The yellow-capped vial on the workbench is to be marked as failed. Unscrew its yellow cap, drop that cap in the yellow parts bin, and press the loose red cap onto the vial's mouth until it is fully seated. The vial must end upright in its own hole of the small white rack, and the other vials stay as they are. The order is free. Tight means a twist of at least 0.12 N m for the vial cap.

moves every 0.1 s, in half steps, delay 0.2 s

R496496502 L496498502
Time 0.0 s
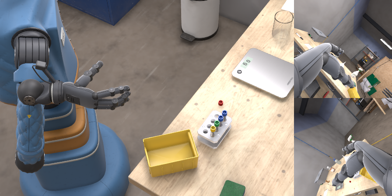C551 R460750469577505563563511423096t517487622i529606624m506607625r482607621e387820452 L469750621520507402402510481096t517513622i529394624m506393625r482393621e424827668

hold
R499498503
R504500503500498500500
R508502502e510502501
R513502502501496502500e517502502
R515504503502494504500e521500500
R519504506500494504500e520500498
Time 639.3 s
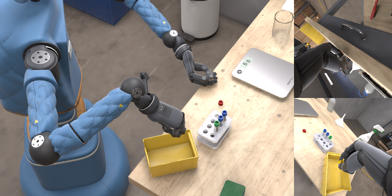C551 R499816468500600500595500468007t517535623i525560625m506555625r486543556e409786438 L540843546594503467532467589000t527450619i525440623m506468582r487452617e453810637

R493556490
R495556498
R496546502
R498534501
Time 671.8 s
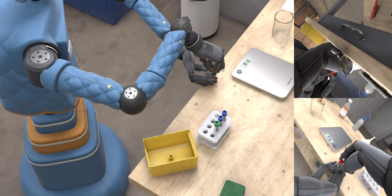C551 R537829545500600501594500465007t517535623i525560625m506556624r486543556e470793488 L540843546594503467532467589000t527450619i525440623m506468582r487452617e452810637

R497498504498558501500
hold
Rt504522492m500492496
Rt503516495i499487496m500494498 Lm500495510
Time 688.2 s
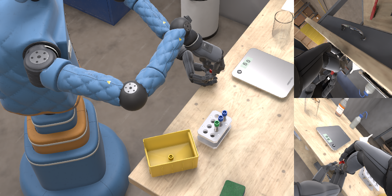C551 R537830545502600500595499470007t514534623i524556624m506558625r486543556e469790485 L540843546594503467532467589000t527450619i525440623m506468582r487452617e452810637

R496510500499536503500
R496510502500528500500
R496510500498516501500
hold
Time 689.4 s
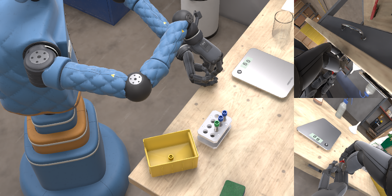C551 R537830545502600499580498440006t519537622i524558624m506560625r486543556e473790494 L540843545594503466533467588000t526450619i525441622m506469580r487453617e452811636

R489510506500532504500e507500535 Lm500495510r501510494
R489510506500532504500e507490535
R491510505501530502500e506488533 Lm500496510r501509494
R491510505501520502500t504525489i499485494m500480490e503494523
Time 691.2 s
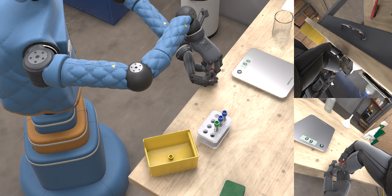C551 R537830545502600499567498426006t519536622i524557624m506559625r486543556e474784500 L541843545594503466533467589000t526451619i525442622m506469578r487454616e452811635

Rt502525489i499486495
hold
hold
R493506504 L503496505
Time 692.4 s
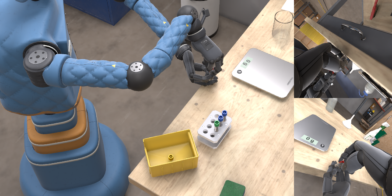C551 R537830546500600500568500426006t518535623i524556624m506558625r486543556e474784500 L540843546594503467532467589000t526451619i525442622m506470579r487453616e452810637

hold
Rt501510497i500496499m500493497 Li499512495
Rt500501500i500500501m500499500
R496496502t500499500i500501500m500501500
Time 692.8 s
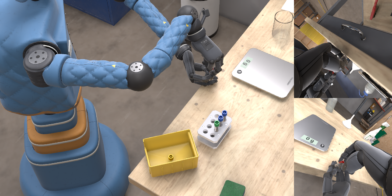C551 R537830546500600500567500426007t518534623i524556624m506558625r486543556e474784500 L540843546594503467532467589000t526451619i525442622m506470579r487453616e452810637

Rt500499500i500501500m500501500
Rt500499499i500502499m500502499
Rt500498500i500503500m500502500
Rt500492500i501511500m500509499r500498504
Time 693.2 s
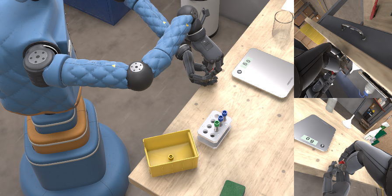C551 R537830546500600500567500426012t517532623i525558624m506561625r486543556e474784500 L540843546594503467532467589000t526451619i525442622m506470579r487453616e452810637

Rt500488501i502516500m500513500r500499505
Rt500491500m500510500r500499505
Ri501505500r500499505
Rt500499500r500499505
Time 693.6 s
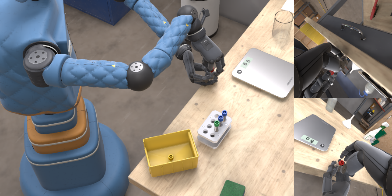C551 R537830546500600500567500426035t517521623i526573624m506573625r487542561e474784500 L540843546594503467532467589000t526451619i525442622m506470579r487453616e452810637

Rr500499504
hold
hold
hold
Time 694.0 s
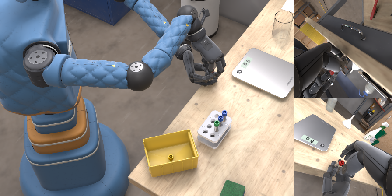C551 R537830546500600500567500426037t517520623i526574624m506574625r487540566e474784500 L540843546594503467532467589000t526451619i525442622m506470579r487453616e452810637

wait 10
R496492502t500503500i500497500m500496500
R496488502500496500500t500506499i500498500m500497499
R496486502500482500500t500501500i500499500m500498500
R496488500500466500500t500503500i500499500m500498500
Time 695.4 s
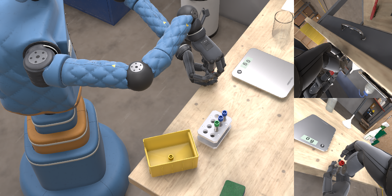C551 R537829546500600500568500426034t517522623i526572624m506572625r487540566e474784500 L540843546594503467532467589000t526451619i525442622m506470579r487453616e452810637

R496490500502446499500t501510498i500495499m500494498r500500498
R496492500502430499500t500501500i500500501m500499500r500500501e481498440
R496496500500422500500t500497501i500500501m500502501r500500501
R496498500500424500500t499494501
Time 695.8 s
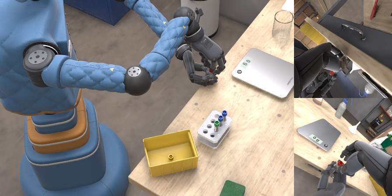C551 R537827546500600500584500445026t517527623i526570624m506568624r487540566e472783493 L540843546594503467532467589000t526451619i525442622m506470579r487453616e452810637

R497500499500438500500
R498500501500456500500
R497500504500476500500
R496498502
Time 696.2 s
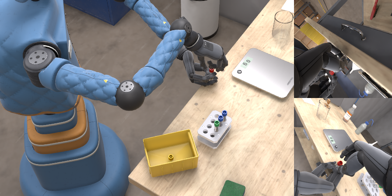C551 R537828545500600499600500500030t517524623i526570625m506570625r487540567e466785480 L540843546594503467532467589000t526451619i525442622m506470579r487453616e452810637

hold
hold
Rt500503500i500496500m500497500
Rt500505500i499494500m500495500
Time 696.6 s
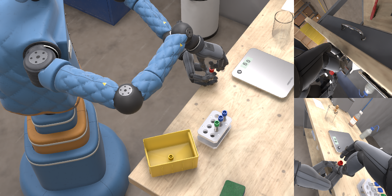C551 R537828545500600500600500507030t517523623i526570625m506570625r487540567e466785479 L540843546594503467532467589000t526451619i525442622m506470579r487453616e452810637

Ri499494500m500494500
Rt500504501i499493500m500494500
Rt500503500i499493499m500494499
Rt500504500i499493500m500494500
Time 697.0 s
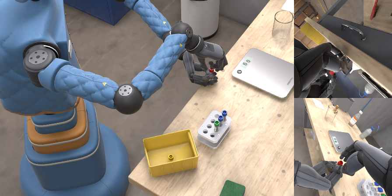C551 R537828545500600500600500507020t517528623i525564625m506565625r487540567e466785479 L540843546594503467532467589000t526451619i525442622m506470579r487453616e452810637

Rt500505500i500499500m500495500
Rt500505500m500495500
Rt500505500i500500499m500495500
Rt500501499i500497499m500499499
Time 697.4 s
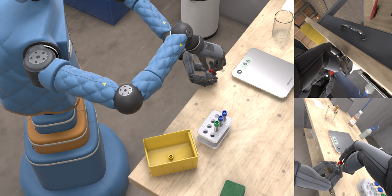C551 R537828545500600500600500507010t517533624i525559625m506558625r487540567e466785479 L540843545594503467532467589000t526451619i525442622m506470579r487453616e452810637

Rt500505498i500495499m500498498r500500499
Rt501507498i500495499m500497498r500500497
hold
Rr500500497
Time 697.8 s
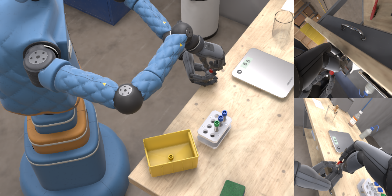C551 R537828545500600500600500507006t517535623i524558625m506556624r487540566e466785479 L540843546594503467532467589000t526451619i525442622m506470579r487453616e452810637

Ri500496499r500500497
Rm500497499r500500497
Rt500505498i500495498m500496498
Rt501506498r500501498
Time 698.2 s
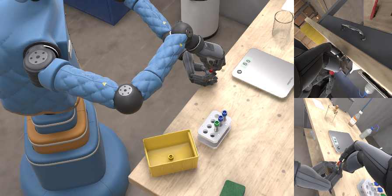C551 R537828545500600500600500507003t517538623i524557625m506556624r487540562e466785479 L540843546594503467532467589000t526451619i525442622m506470579r487453616e452811637

Rt501506498i500495498m500495498r500501498
Rr500501498
Rr500501498
Rr500501498
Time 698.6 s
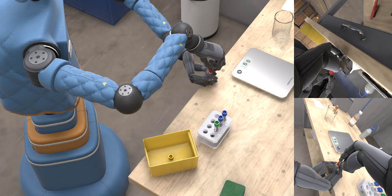C551 R537828545500600500600500507000t517540622i524555624m506555624r487541559e466785479 L540843546594503467532467589000t526451619i525442622m506470579r487454616e452811637

Rr500501498
hold
hold
R496502502t501510497i500494499m500494497
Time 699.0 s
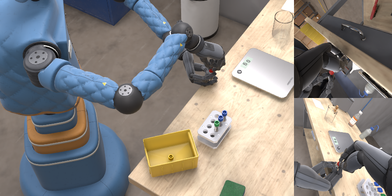C551 R537828545500600500600500507000t517540622i524554624m506555624r486543557e466785479 L540843546594503467532467589000t526451619i525442622m506470579r487454616e452811637

R496504502t501512496i499493498m500493496
R496508500
R496512500t502512495
R493516499
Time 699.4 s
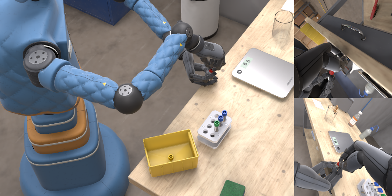C551 R537828545501600500600499507000t517541622i524554624m506555624r486543556e466785479 L540843546594503467532467589000t526451619i525442622m506470579r487454616e452811637

R493520499
R493522499
R495526498
R493530499
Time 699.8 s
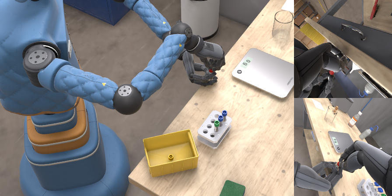C551 R537828545502600500600498507000t517541622i524554624m506555624r486543556e466785479 L540843546594503467532467589000t526451619i525442622m506470579r487454616e452811637

R492532498
hold
hold
hold
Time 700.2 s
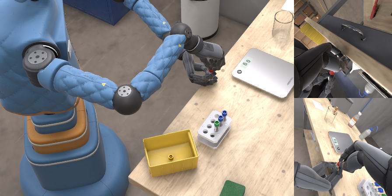C551 R537828545502600501600498507000t517541622i524554624m506555624r486543556e466786478 L540843546594503467532467589000t526451619i525442622m506470579r487454616e452811636

R492534498t503520491i499489495m500489494
R492538498t504524488i499487494m500486493
R492540498t504525488
R492542498
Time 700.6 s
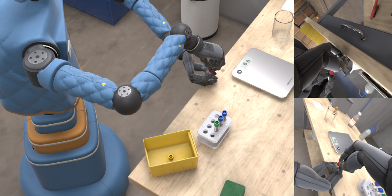C551 R537828545502600501600498507000t517541622i524554624m506555624r486543556e466786478 L540843546594503467532467589000t526451619i525442622m506470579r487454616e452811636

Rm500486492
hold
hold
R492542498498514505500e504508507
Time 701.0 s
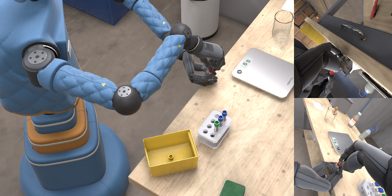C551 R537828545503600501600497507000t517541622i524554624m506555624r486543556e466786478 L540843546594503467532467589000t526451619i525442622m506470579r487454616e452811636

R492542498498530505500
R492542498498536505500
R492544498498536505500
R492544498497536506500
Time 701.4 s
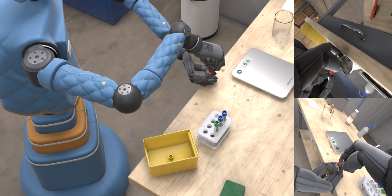C551 R537828545503600501600497496000t516541622i524554624m506555624r486543556e467785480 L540843546594503467532467589000t526451619i525442622m506470579r487454616e452811636

R492544498497534506500
R491544496498522505500
hold
hold
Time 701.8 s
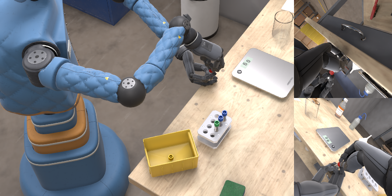C551 R537828546503600501595498469000t513541621i524553623m506556624r486543556e469785486 L540843546594503467532467589000t526451619i525442622m506470579r487453616e452811636

hold
R492544498497512506500
R492544498497524506500
R491544496498528505500
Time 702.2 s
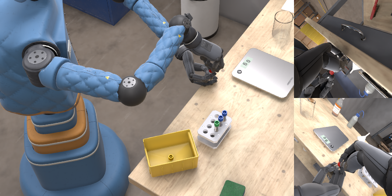C551 R537828545503600501594498467000t513541621i524553623m506556624r486543556e470785487 L540843546594503467532467589000t526451619i525442622m506470579r487453616e452811636

R491544496498528505500e510512522
R491544496498528505500e509512525
R491544496498526505500e508516523
R491544496498516505500
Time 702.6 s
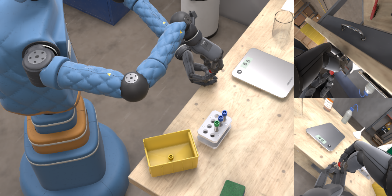C551 R537828546503600501586498449000t511541621i524552623m506556624r486543556e472784492 L540843546594503467532467589000t526451619i525442622m506470579r487453616e452811636

hold
hold
R491546496498518505500
R494546497498534505500
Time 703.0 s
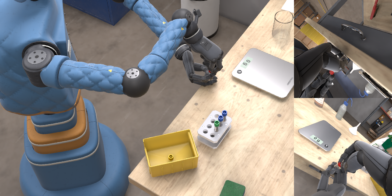C551 R537828545503600501581498442000t511541621i524552623m506556624r486543556e472784493 L540843546594503467532467589000t526451619i525442622m506470579r487453616e452811636

R494546497498538505500
R492548498498538505500
R491548496498540505500
R492548498498536505500e508514536
